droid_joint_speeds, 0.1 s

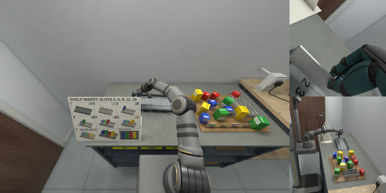R joints 9 64 39 58 15 51 -87, 591 235 69, 6 18 -98, 8 98 18, 0, tips 11 33 104, 19 43 105, 4 44 105. Torso joints 558. Base. Head 0 46. Camera 21 159 682, 70 0 -72, 0 -100 0

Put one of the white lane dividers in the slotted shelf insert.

[-0.24, -0.02, -0.18, -0.16, -0.16, 0.05, 0.23, 1.00, 0.000, 0.000, 0.000, 0.000, 0.000, 0.000, 0.000, 0.000, 0.000, 0.000, 0.000, 0.000, 0.00, 0.00, 0.00]
